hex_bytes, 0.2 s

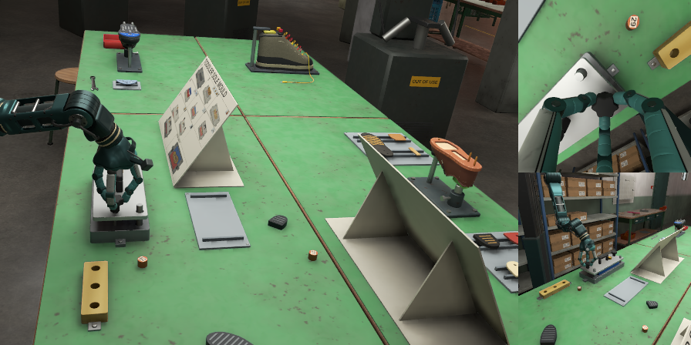R -270 639 1082, -1 100 0, -85 0 -53, 31, tips 0 -23 152, 20 12 152, -22 12 152. Base. Camera 746, 5 44 90, 99 -11 0

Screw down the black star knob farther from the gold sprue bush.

7FF7F880081B80ABD6E0480073E84D8E888187470D88D874800800800
